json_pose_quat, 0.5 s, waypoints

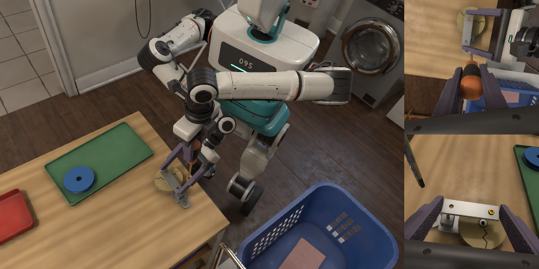R 498 -16 72, 74 -23 -63, -30 -95 0, 99. L 499 48 288, 0 -1 -100, -100 2 0, 29. Base. Camera 911 290 999, -54 -29 -79, -57 81 9
{"right": {"position": [0.498, -0.016, 0.072], "rotation": [0.066, 0.892, -0.137, 0.425], "gripper": 0.099}, "left": {"position": [0.499, 0.048, 0.288], "rotation": [0.004, 0.701, -0.713, 0.004], "gripper": 0.029}, "base": [0.000, 0.000, 0.000]}

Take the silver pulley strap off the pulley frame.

{"right": {"position": [0.544, -0.064, 0.088], "rotation": [0.068, 0.891, -0.139, 0.426], "gripper": 0.089}, "left": {"position": [0.439, 0.144, 0.288], "rotation": [-0.001, 0.604, -0.797, -0.002], "gripper": 0.000}}
